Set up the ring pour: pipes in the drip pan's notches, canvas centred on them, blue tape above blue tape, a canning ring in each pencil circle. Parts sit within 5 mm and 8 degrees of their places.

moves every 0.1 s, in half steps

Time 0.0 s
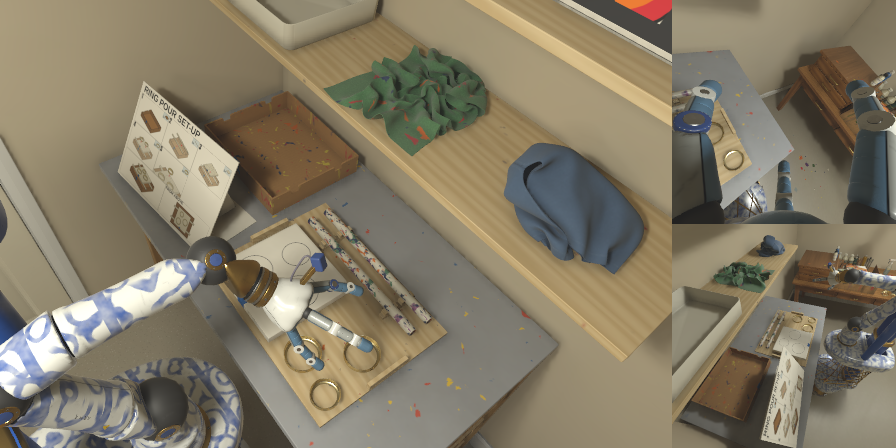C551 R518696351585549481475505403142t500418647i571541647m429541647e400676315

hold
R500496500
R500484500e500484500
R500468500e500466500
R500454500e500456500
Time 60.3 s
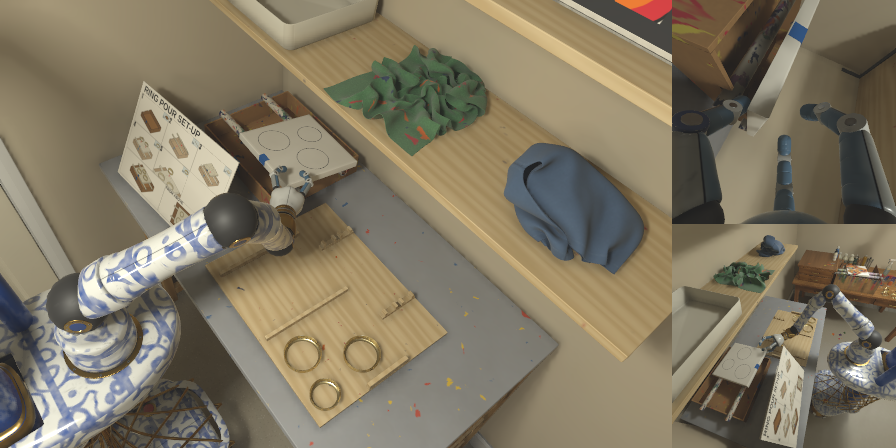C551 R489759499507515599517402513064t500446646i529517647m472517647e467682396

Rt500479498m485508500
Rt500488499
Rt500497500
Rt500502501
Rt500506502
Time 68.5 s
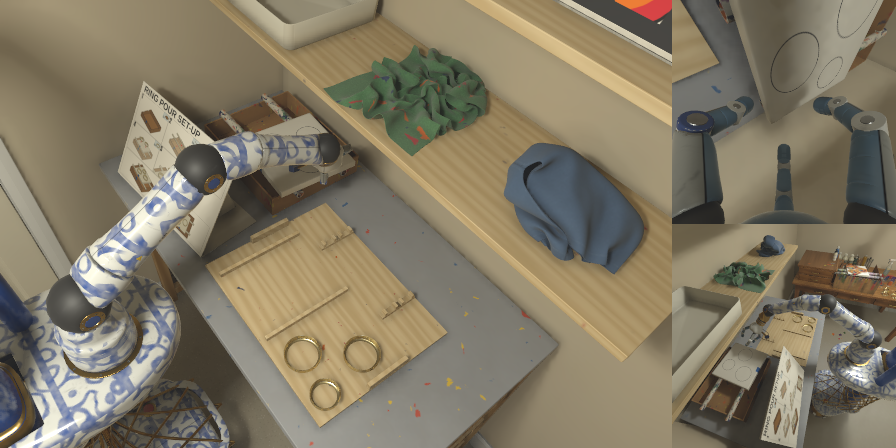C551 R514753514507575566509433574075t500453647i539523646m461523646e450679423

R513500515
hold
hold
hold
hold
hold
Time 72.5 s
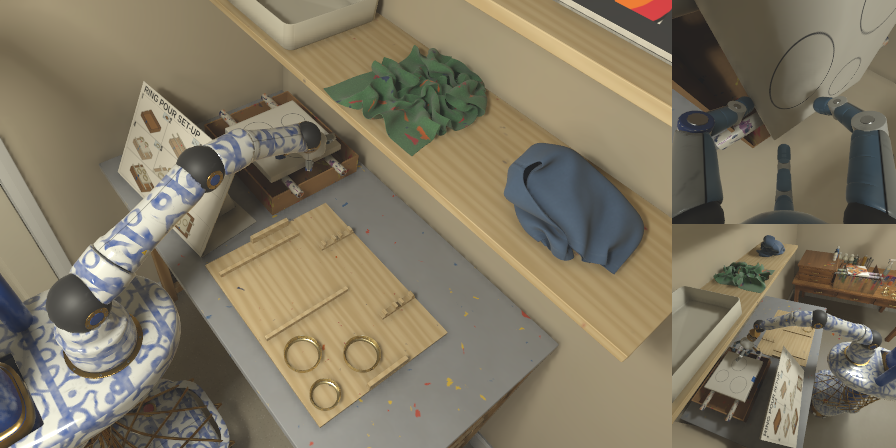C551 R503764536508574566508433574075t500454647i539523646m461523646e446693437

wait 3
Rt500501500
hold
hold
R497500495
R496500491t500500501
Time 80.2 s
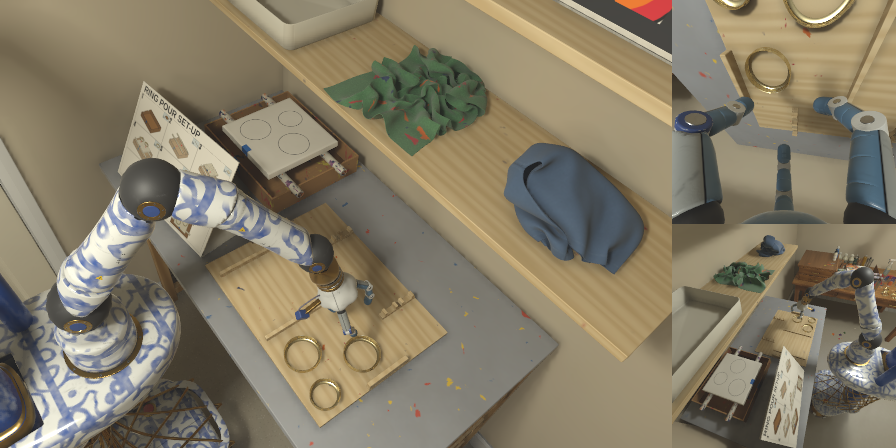C551 R528760397537593503493500600075t500454646i540523646m461523646e441653386

R508522500t500502500i498499500m502499500
R518548500t500508500i493496500m507496500
R526564502t500512500i490494500m510494500
R526566502t500512500i490494500m510494500
R522558501t500511500i490494500m510494500
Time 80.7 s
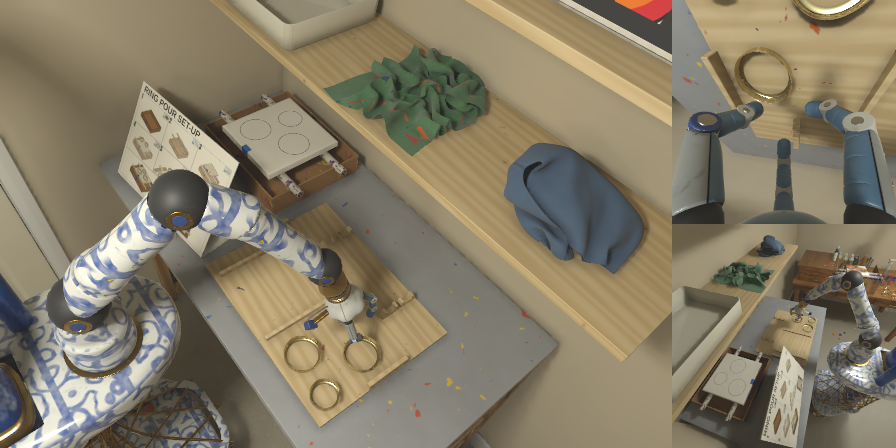C551 R533774397537593503493500600051t500467646i529517646m471517647e450659387

R518546500t500511500i490494500m510494500
R510526500t500511500i490494500m510494500
R504508501t500503500i496498499m504498499
Rt500510496i487493494m514492494
R500500500t500503500i497499500m503498500
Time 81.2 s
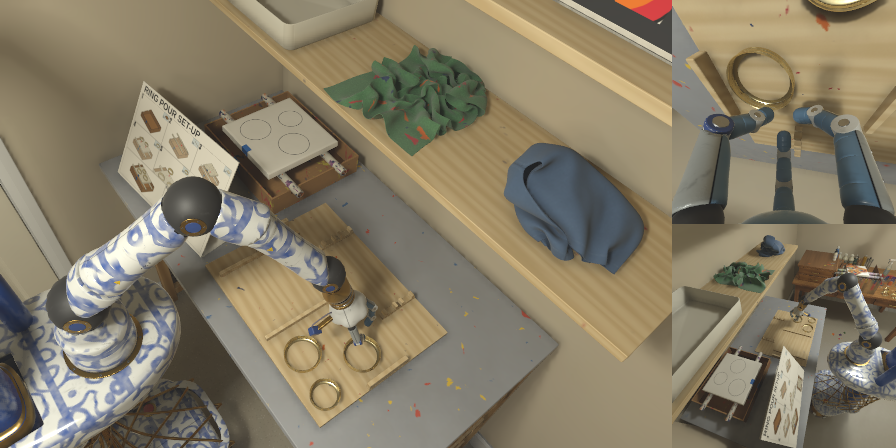C551 R535778397537593503493500600020t500481644i515509644m485508644e454664387

R500502500t500506498i493496497m507496497
Rt500497502i504502503m497502503
Rt500501500i498499500m503499500
Rt500508497i490494495m511494495
Rt500500501i500500501m500499500
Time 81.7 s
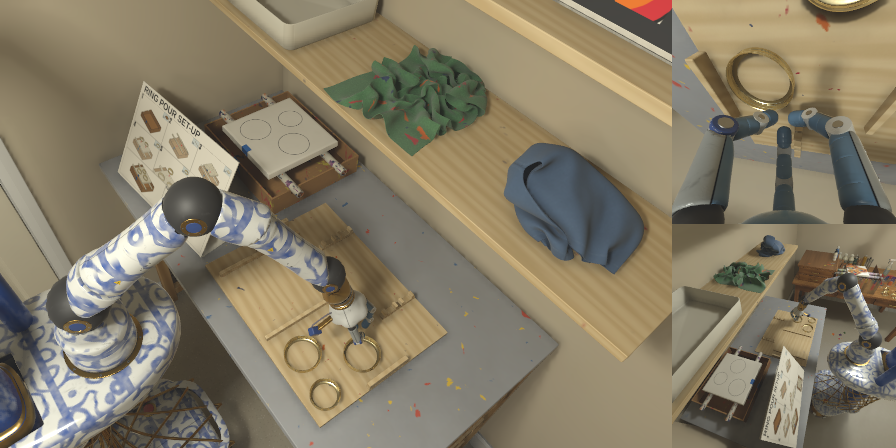C551 R535779397537593503493500600007t500486644i510506643m492505643e455664387

Rt500496502i505503503m494503503
R500502500m491505504
R503514503
R505528503498498500500
R505532503
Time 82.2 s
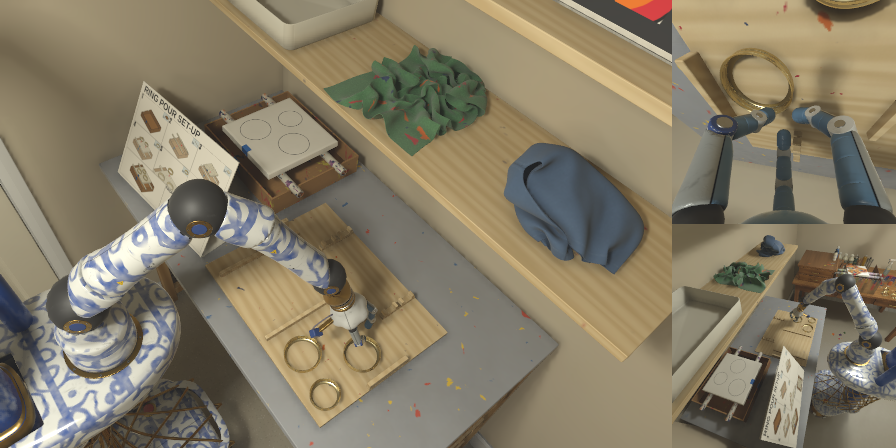C551 R536783398537593503492501600023t500480647i517510647m483510647e456666388

R503528503
R502524502
R500522500t500503500i498498500m503499500
R500514500t500505500i496497500m505498500
Rt500505500i495497500
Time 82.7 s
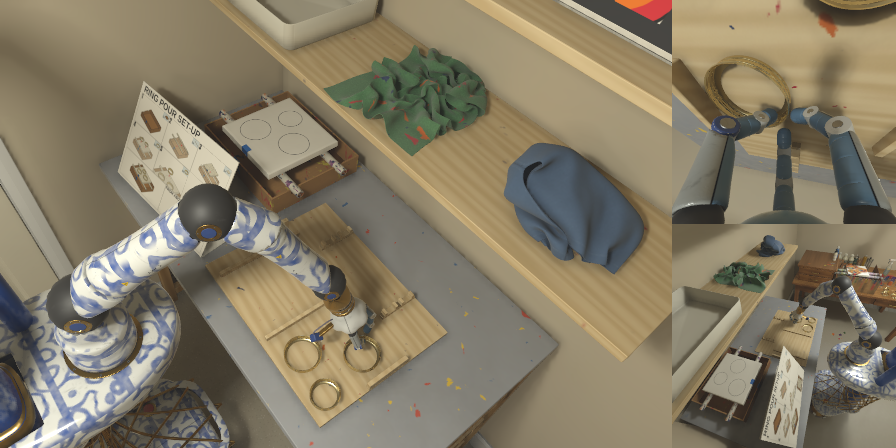C551 R536788398537593502492501600017t500483647i515508647m486509647e459669389

R500504500t500505500i495498500m505497500
Rt500505500i495498500m504497500
R500502500t500505500i495497500m505497500
R500502500t500505500i495497500m505497500
Rt500505500i495497500m505497500
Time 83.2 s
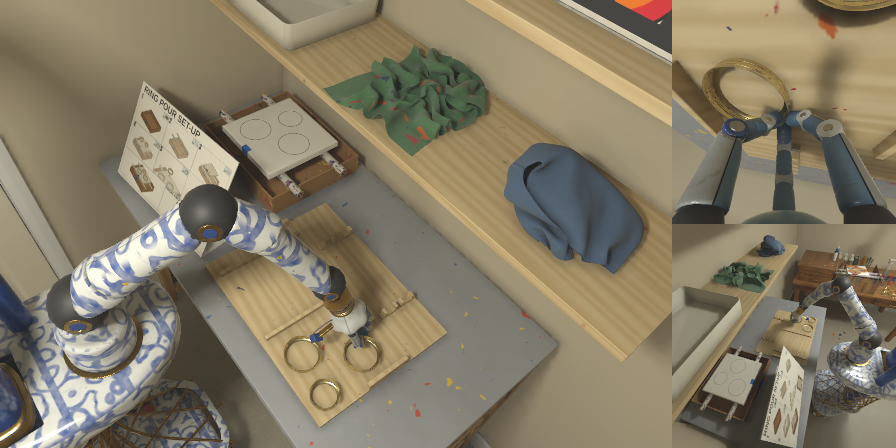C551 R536789398537593502492501600003t500490647i508505647m492505647e460670389

Rt500501499i498499499
Rt500504497i494496496m506496496
R500498500t500509495i489493492m510493492
R500482500t500512493i486491490m513492490
R500466500t500511494i487492491
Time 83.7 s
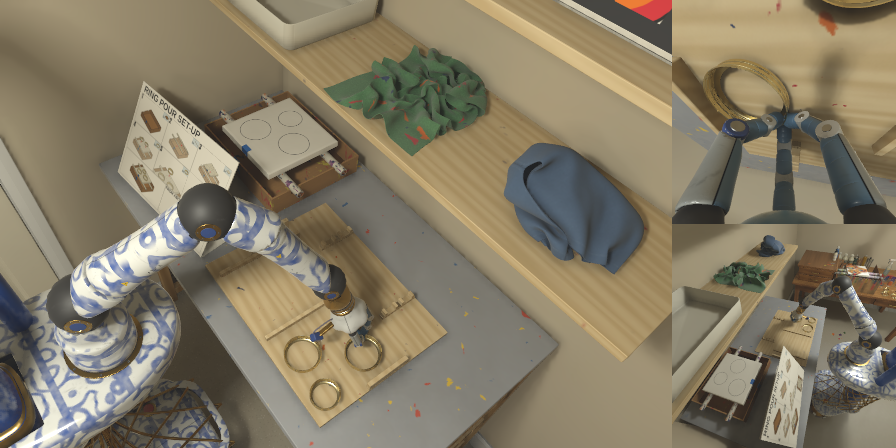C551 R537786398538593502492501600000t500491646i506504646m494504646e459669389

R500460500
R500462500t500510495
R500476500
hold
hold
hold
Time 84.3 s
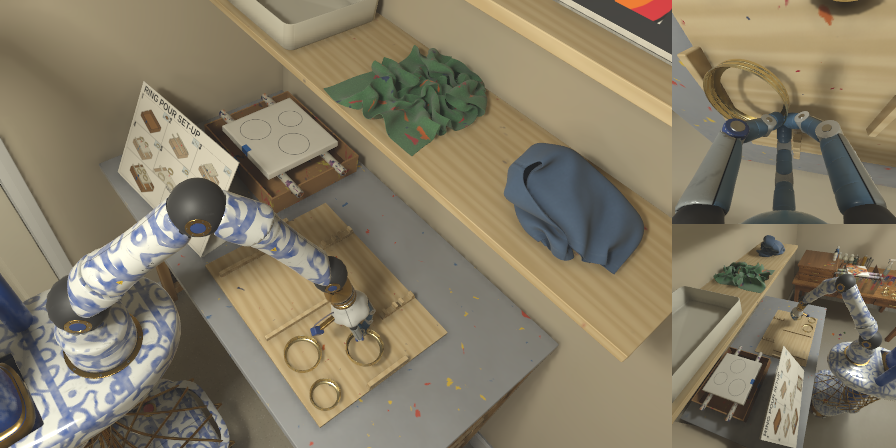C551 R537780398537593502492501600000t500491646i506504646m494504646e456665388

R499476504
R499454514500498500500
R496448538500494500500
R496454563500490500500
R498456585500486500500
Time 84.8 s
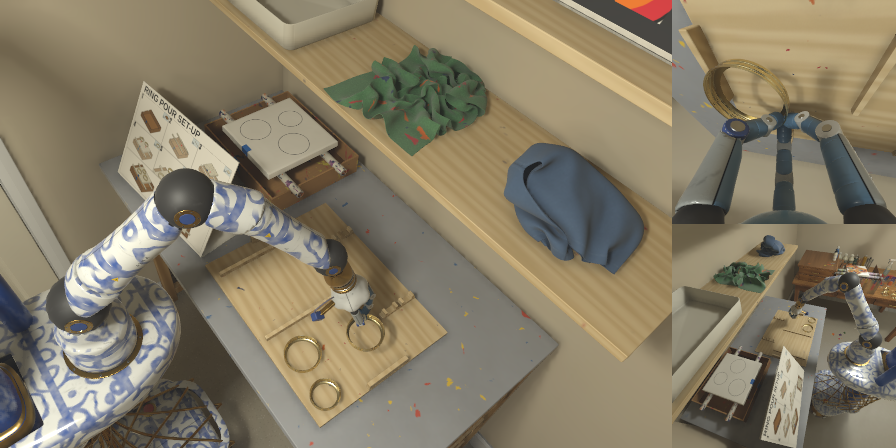C551 R536771405538593504488501599000t500491646i506504646m494504646e451661390

R495456597500484500500
R491458605500482500500
R487462608500482500500
R484468609500484500500e484502544
R484474609500484500500e486506546
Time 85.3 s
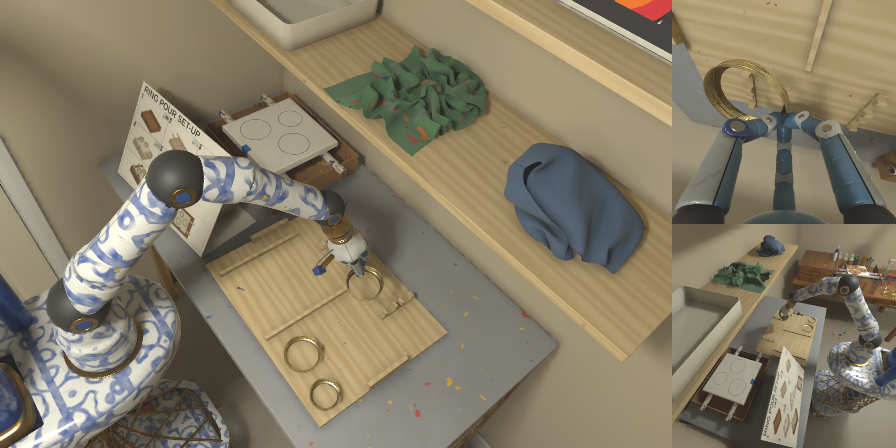C551 R533760432537593509473501596000t500491646i506504646m494504646e446660400

R480478612500484500500
R478482608500486500500
R476486609502486500500
R476490609502486500500
R475492607500486500500
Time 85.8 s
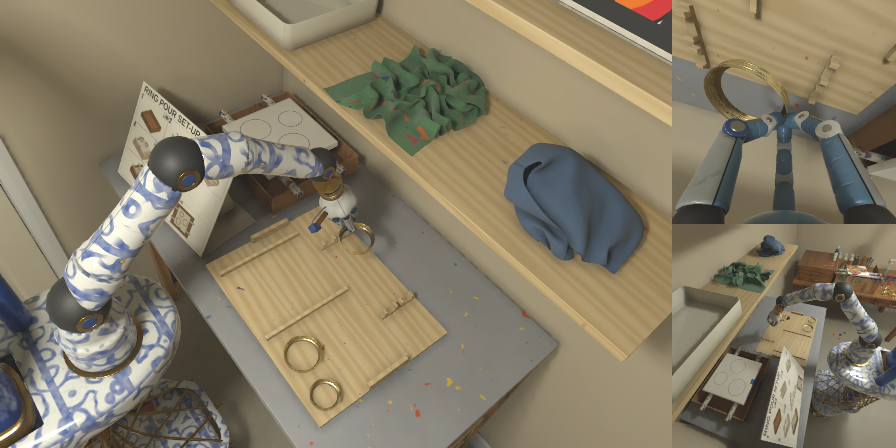C551 R527756462534593514461501592000t500491646i506504646m494504646e444664411

R476494601500488500500
R480494582500490498500
R485494558502492498500
R493496531
R497498512
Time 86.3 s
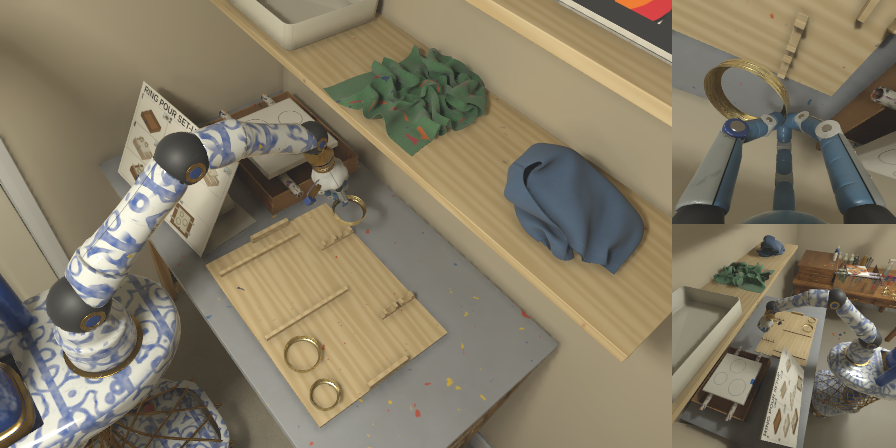C551 R522755481533593517454501589000t500491646i506504646m494504646e444669419

hold
hold
hold
B501505500
R500500500 B501514500
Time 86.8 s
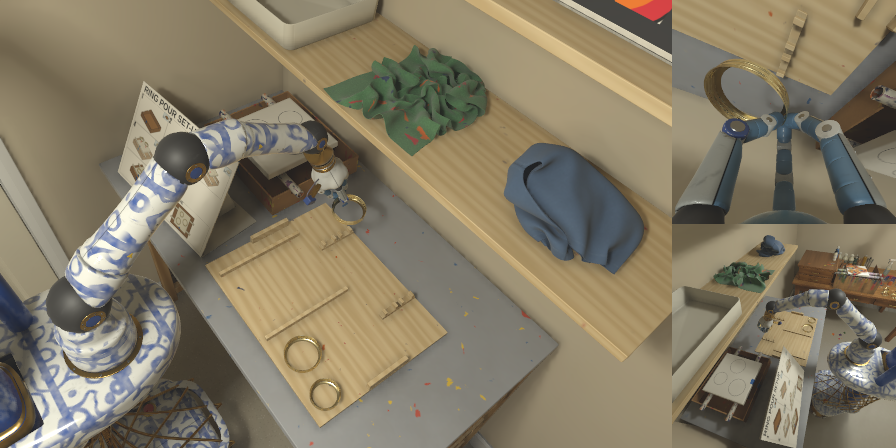C551 R522755481533593517454500589000t500491646i506504646m494504646e443669420

B501524500
B502533500
B502540500
B502546500
B503551501
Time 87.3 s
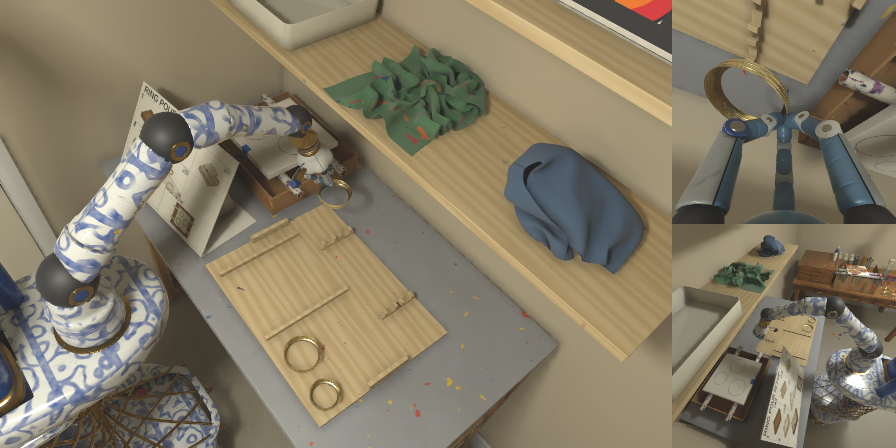C551 R511755496533593517453500589000t500491646i506504646m494504646e433669435

B503554501
B503554500
B503551500
B502547500
B502543500
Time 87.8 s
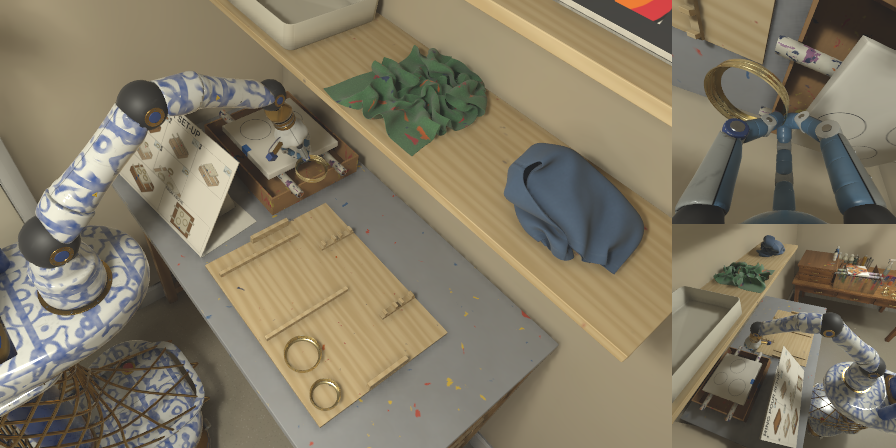C551 R495755518533593517453500589000t500491646i506504646m494504646e417669457

B502535501
B501526501
B501517500
hold
hold
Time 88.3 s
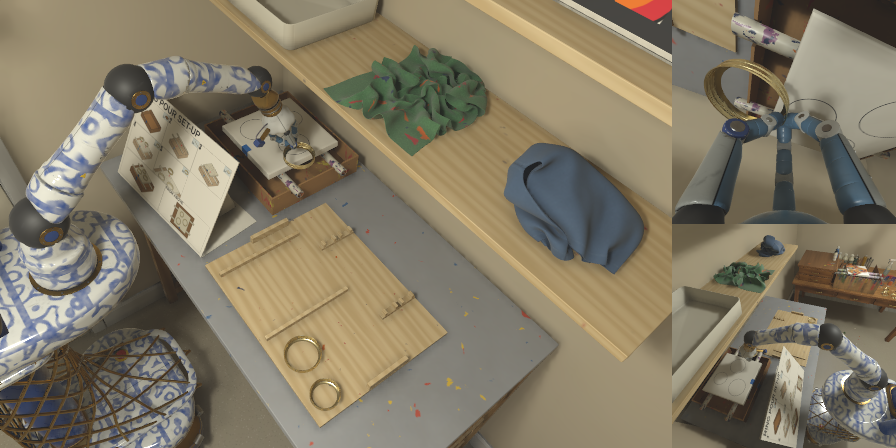C551 R488755529534593517453500588000t500491646i506504646m494504646e410669467

hold
hold
hold
hold
hold
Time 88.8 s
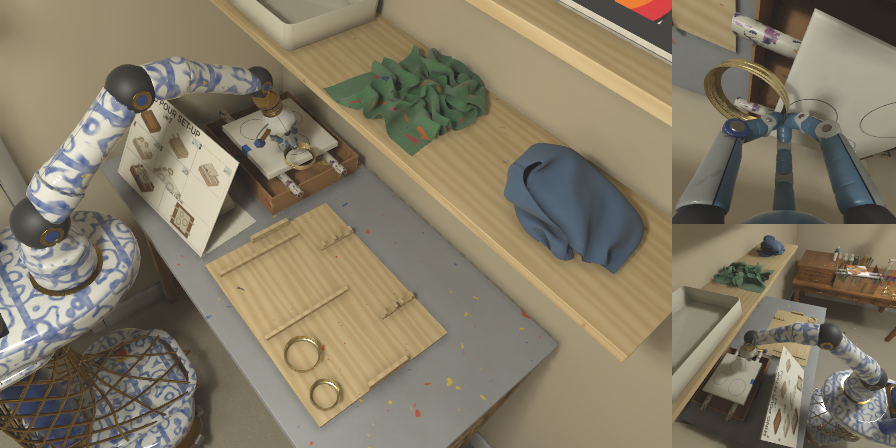C551 R488755528533593517453500588000t500491646i506504646m494504646e410669467

hold
R493500521500492500500
R486502546500482500500
R477504569500474500500
R475504578500470500500
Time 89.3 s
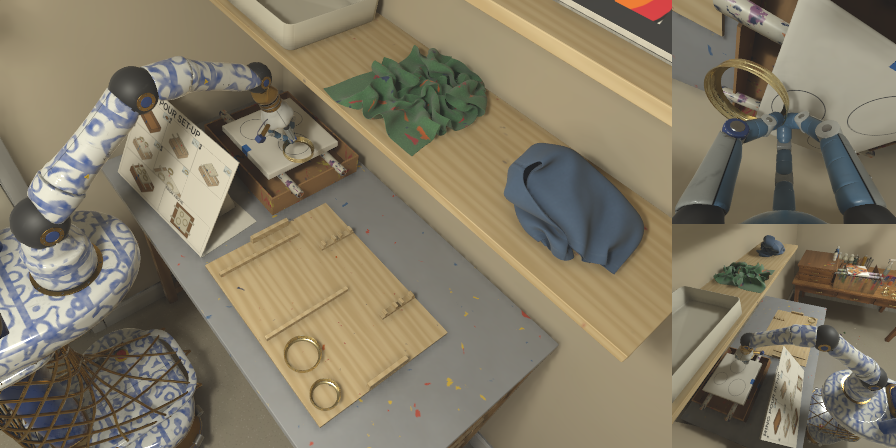C551 R485755537531593521444500583000t500491646i506504646m494504646e411672469

R478510573502474500500
R484518562502480500500
R492522547500486500500
R497522534500492500500
R500514516
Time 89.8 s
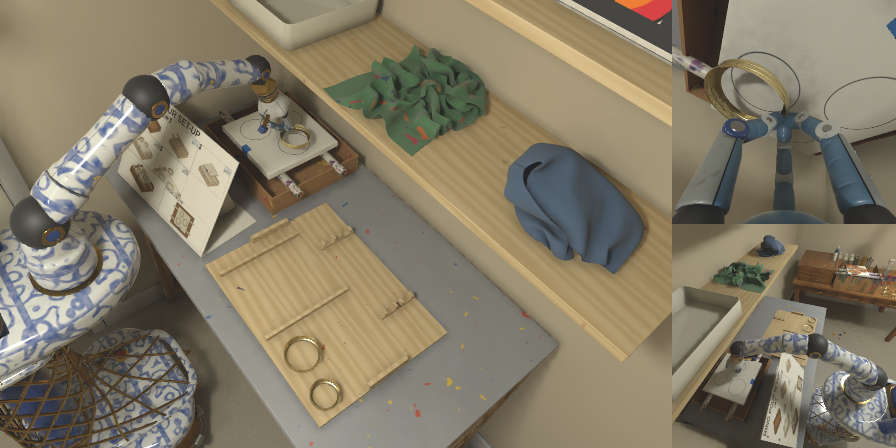C551 R481760552527593525431500572000t500491646i506504646m494504646e414682476

R501506504
hold
R500500500
hold
hold
R500500500
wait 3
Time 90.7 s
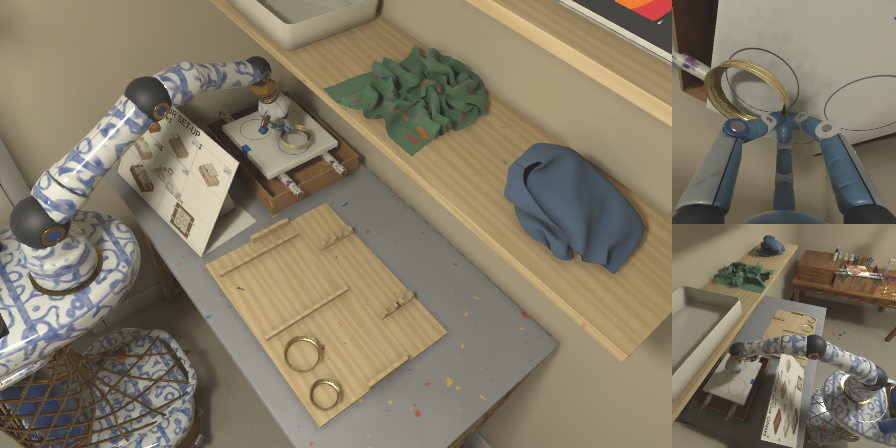C551 R481761552527593526431500572000t500491646i506504646m494504646e414683476

R495514503
R492526507
R494528507
R497522503
R500512500
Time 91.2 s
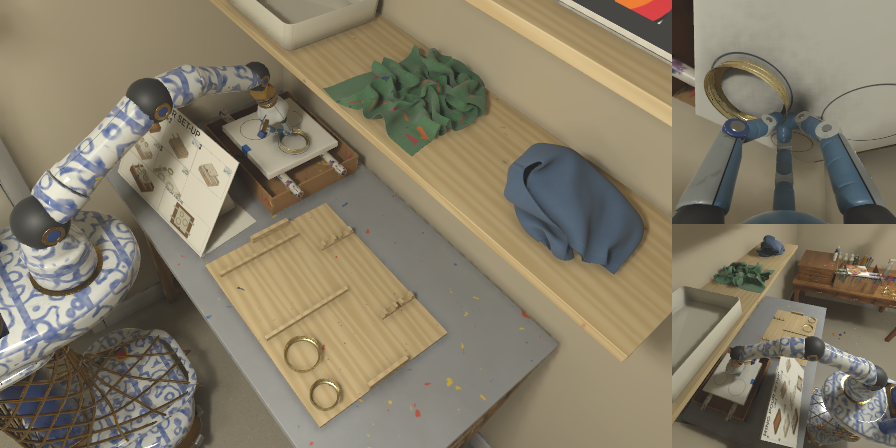C551 R480766553527593526431500572000t500491646i506504646m494504646e414685477

R500504500t500508496i490494494m509494494
Rt500503499i497498498m503498498
R500498500t500499500i501500500m499500500
Rt500499500i501501500m499500500
Rt500498500i501501500m499501500
Rt500498499i502501499m498501499
Rt500494500i505502500m494503500
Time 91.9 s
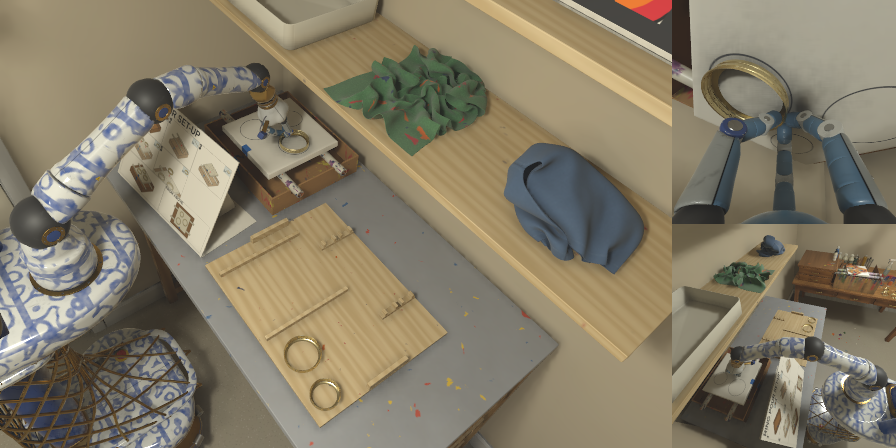C551 R480766554527593526431500572004t500488646i508506646m492505646e414685477

Ri506503500m494503500
Ri505502501m495503501
Rt500499500
Ri503501501m498501500
R498498500i503501501
R498496500
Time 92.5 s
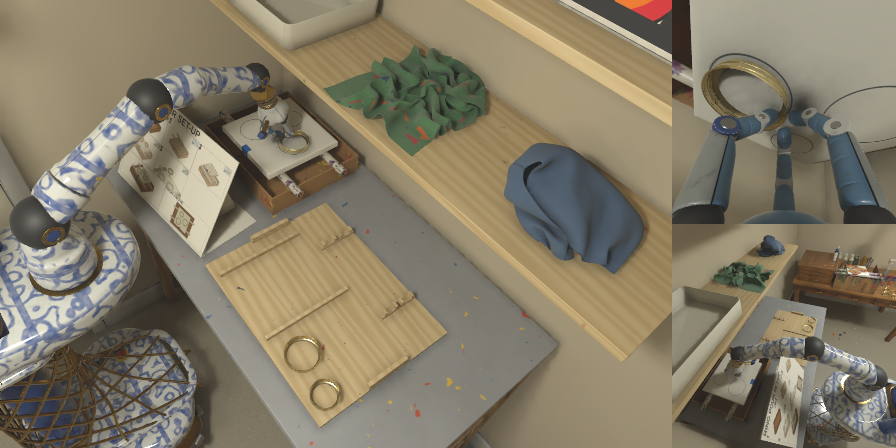C551 R480766553527593526431500572016t500483647i513508646m486509646e414685477

R500494500i503501501
R500494500i501500500
hold
R500498500
hold
hold
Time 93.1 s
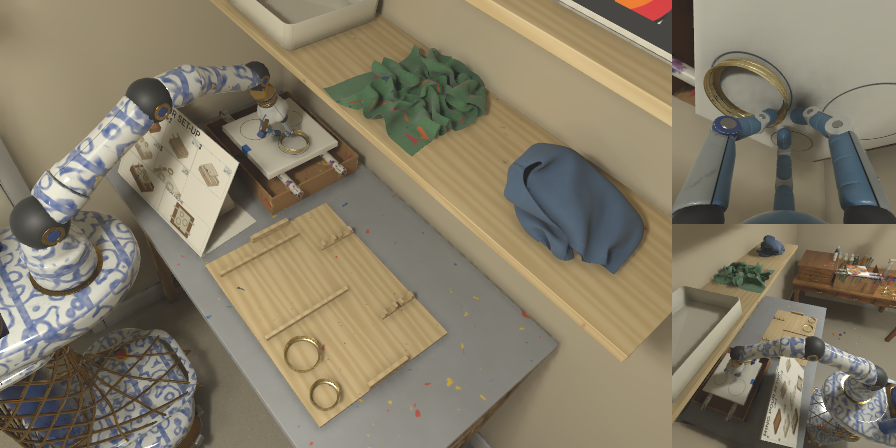C551 R480765554527593526431500572018t500483647i515508646m485509646e414684477

R500474498t500497500i502502500m497501500
R501450496
R505444485500502500500
R511460470500508500500
R520478447500514500500
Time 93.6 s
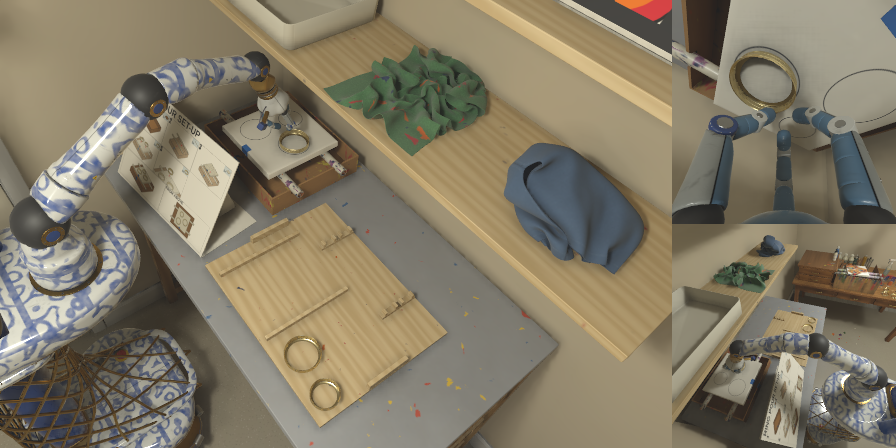C551 R482756550528593525433500574023t500480647i517510647m483510646e413679474

R526492426500518500500
R532500409500524500500
R534502401500526500500
R537504397500526502500
R537504396500526502500
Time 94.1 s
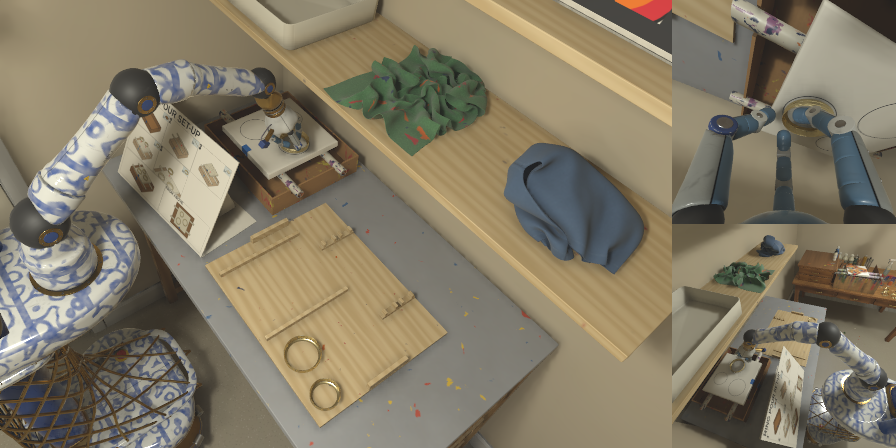C551 R490755527532593520449499586024t500480647i517510647m482510646e413670464

R537504397498526500500
R532504399498526500500
R531506396498526502500
R531506394500528502500
R527508395500526500500
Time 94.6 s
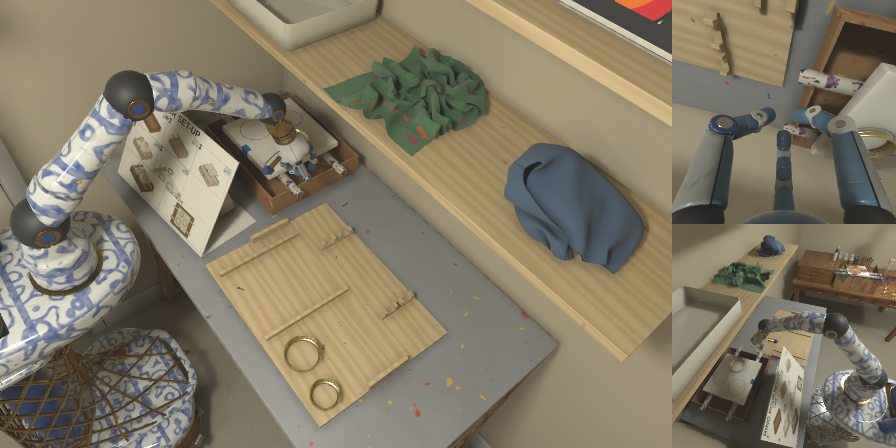C551 R500757500536593511471499596024t500480647i517510647m482510646e414665455

R523510395498526500500
R519510396498524500500
R515512393500524500500
R511512392500524500500e501492476
R509514393500524500500e503494478
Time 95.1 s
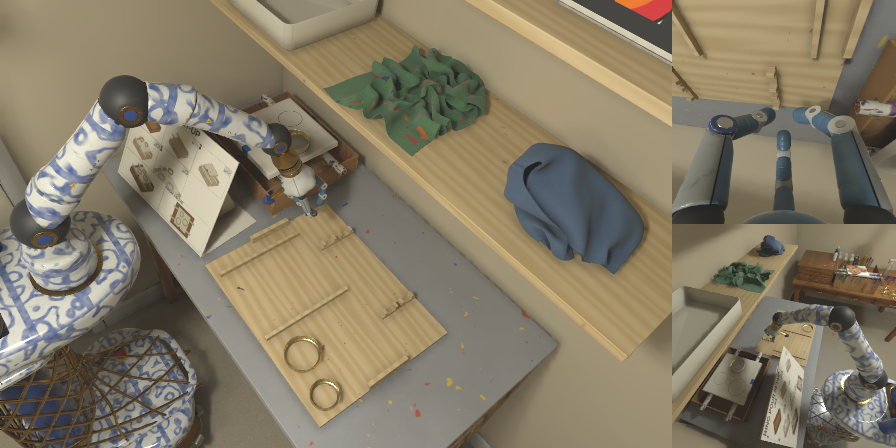C551 R505760471538593503493499600024t500480647i517510647m482510646e414661447

R505516393498522500500
R503518394498522500500
R499518393500522502500
R499518393500522502500
R499518391500522500500
